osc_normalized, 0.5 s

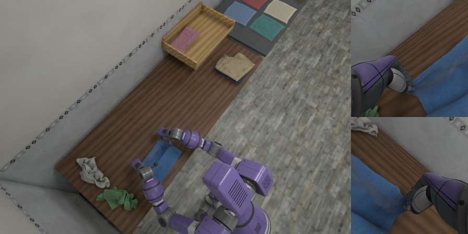R 673 -122 91, 2 0 -100, 99 14 2, 2, tips 16 34 125, 21 51 126, 7 49 126, -13 47 122. L 663 139 92, 2 0 -100, -100 6 -2, 0, tips 14 -38 126, 20 -54 126, 3 -51 126, -13 -47 122. Base. Camera 311 231 1583, 24 -33 -91, -79 -62 2

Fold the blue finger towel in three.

[-0.233, -0.002, 0.059, 0.004, -0.086, 0.066, 1.00, 0.000, 0.000, 0.000, 0.000, 0.000, 0.000, 0.000, 0.000, 0.000, 0.000, 0.000, 0.000, -0.233, -0.003, 0.056, 0.001, -0.089, -0.070, 1.00, 0.000, 0.000, 0.000, 0.000, 0.000, 0.000, 0.000, 0.000, 0.000, 0.000, 0.000, 0.000, 0.000, 0.000, 0.000]
